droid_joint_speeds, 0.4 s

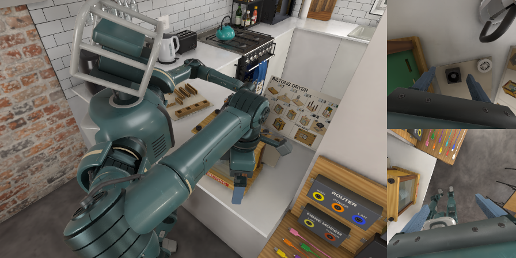R joints 150 46 -120 110 -48 94 -126, 357 -207 439, 0 0 -100, 0 -100 0, 110. L joints 66 69 -76 96 -99 84 -25, 446 393 126, 0 0 -100, 79 62 0, 74. Torso joints 495. Base. Camera 291 -570 899, -8 76 -65, 100 10 0

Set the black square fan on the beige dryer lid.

[0.00, 0.00, 0.00, 0.00, 0.00, 0.00, 0.00, 0.00, -0.13, -0.51, -0.03, -0.54, -0.17, -0.16, 1.05, 0.33, 0.000, 0.000, 0.000, 0.000]
